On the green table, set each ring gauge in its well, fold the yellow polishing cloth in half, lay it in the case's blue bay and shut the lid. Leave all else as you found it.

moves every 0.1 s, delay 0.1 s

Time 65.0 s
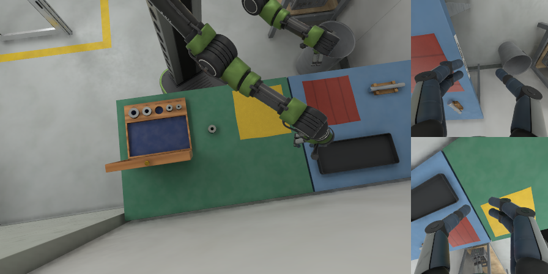C578 R600717286506600493402507520032t500475646i512524647m488524647e511661348 L638758402526597501512496599059t500538646i512463647m488463647e557706442

L426501446505533506500
L425501447505533506500
L425501447505533506500
L425501447505534506500
L425500447505534506500
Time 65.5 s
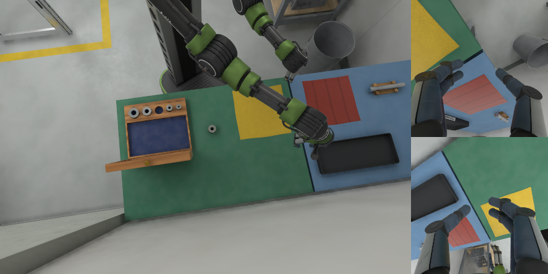C578 R600717286506600493402507520032t500475646i512524647m488524647e511661348 L609758381518598499555490583058t500538646i512463647m488463647e547708443

L424500447504534506500
L424500447504535506500
L423500448504535506500
L423499448503535505500
L423498448503535505500
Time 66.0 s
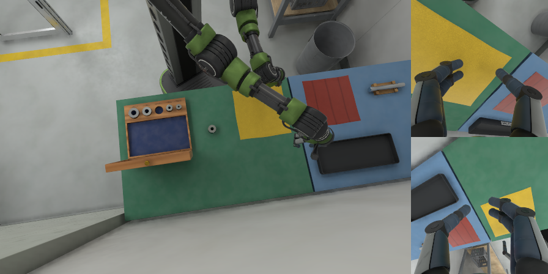C578 R600717286506600493402507520032t500475646i512524647m488524647e511661348 L579759360511599500587490548058t500538646i512463647m488463647e543707437

L423498448502535505500
L423498449502535504500
L423499449501535504500
L423500449501535504500
L423501449501535504500
